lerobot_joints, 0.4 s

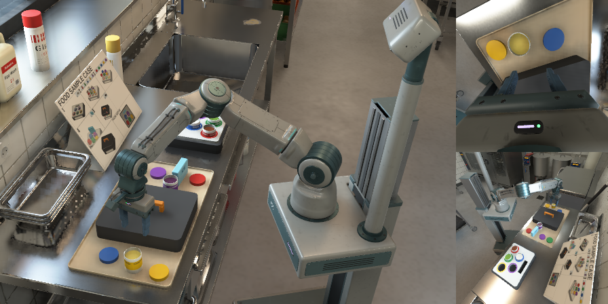R joints -143 -65 -102 89 -65 79 -4, 623 52 111, 1 0 -100, 78 -62 0, 61. Torso joints 539. Base. Camera 653 1225 1217, -20 -79 -58, -98 21 4
{"j1.pos": -143.0, "j2.pos": -65.1, "j3.pos": -102.0, "j4.pos": 89.1, "j5.pos": -64.6, "j6.pos": 79.1, "j7.pos": -4.5, "grip.pos": 56, "t1.pos": 538.6, "forward.pos": 0.0, "left.pos": 0.0, "turn_left.pos": 0.0}

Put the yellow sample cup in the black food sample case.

{"j1.pos": -151.7, "j2.pos": -67.4, "j3.pos": -104.8, "j4.pos": 83.8, "j5.pos": -65.6, "j6.pos": 78.6, "j7.pos": -0.6, "grip.pos": 56, "t1.pos": 538.6, "forward.pos": 0.0, "left.pos": 0.0, "turn_left.pos": 0.0}
